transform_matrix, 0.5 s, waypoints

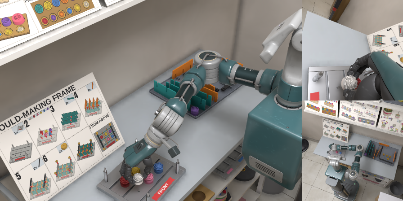R 363 283 90, 0 -1 -100, 50 87 -1, 27, tips 15 25 124, 24 66 125, 6 68 125, -10 43 56, -22 42 51. Base. Camera -220 868 1034, 53 -59 -61, -75 -66 -1
matrix: -0.868 0.496 0.003 0.363 0.496 0.868 -0.009 0.283 -0.007 -0.006 -1.000 0.090; gripper: 0.027; thumb: 0.015 0.025 0.124; index: 0.024 0.066 0.125; middle: 0.006 0.068 0.125; ring: -0.010 0.043 0.056; little: -0.022 0.042 0.051
base: 0.000 0.000 0.000

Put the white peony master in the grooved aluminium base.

matrix: -0.867 0.498 0.005 0.363 0.498 0.867 -0.004 0.283 -0.006 0.000 -1.000 0.054; gripper: 0.012; thumb: 0.016 0.036 0.121; index: 0.023 0.061 0.124; middle: 0.006 0.063 0.124; ring: -0.010 0.042 0.056; little: -0.021 0.041 0.051
